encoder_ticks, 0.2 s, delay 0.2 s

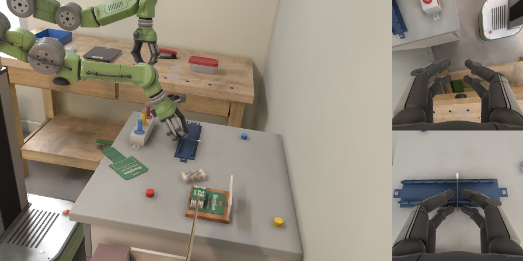R joints -17 16 37 34 152 62 -87, 712 -47 35, 58 1 -82, 2 -100 0, 14, tips 18 -15 147, 18 15 146, -18 15 147, -18 -15 147. L joints 12 -21 86 49 132 145 101, 496 245 176, 8 -14 -99, -97 22 -11, 25, tips 18 21 147, 18 -20 147, -18 -20 147, -18 20 147. Torso joints 841. Base. Camera 831 -1124 679, -5 87 -50, 99 13 11
1856,2234,2465,2435,3777,2758,1058,14,18,-15,147,18,15,146,-18,15,147,-18,-15,147,2180,1814,3027,2604,3545,3696,3196,25,18,21,147,18,-20,147,-18,-20,147,-18,20,147,841,0,0,2048

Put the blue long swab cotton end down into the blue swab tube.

1857,2238,2459,2432,3779,2751,1062,11,18,-12,147,18,13,146,-18,12,147,-18,-11,147,2180,1814,3027,2604,3545,3696,3196,26,18,21,147,18,-21,147,-18,-21,147,-18,21,147,841,0,0,2048
